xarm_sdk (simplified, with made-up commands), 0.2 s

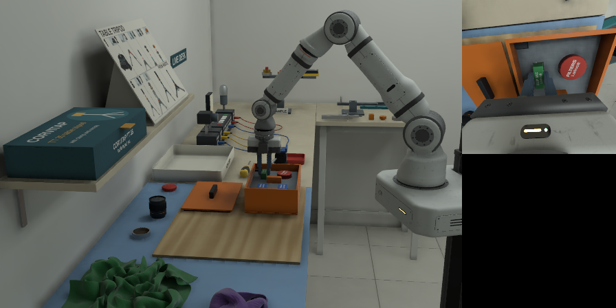R 492 -286 93, 0 0 -100, -95 32 0, 19. Base. Camera 923 1564 743, -16 -94 -29, -98 17 -2
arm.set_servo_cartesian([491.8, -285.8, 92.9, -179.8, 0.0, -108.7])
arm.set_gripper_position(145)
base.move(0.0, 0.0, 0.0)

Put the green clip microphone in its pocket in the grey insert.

arm.set_servo_cartesian([491.9, -285.8, 86.7, -179.8, 0.0, -108.7])
arm.set_gripper_position(0)
base.move(0.1, 0.0, 0.0)
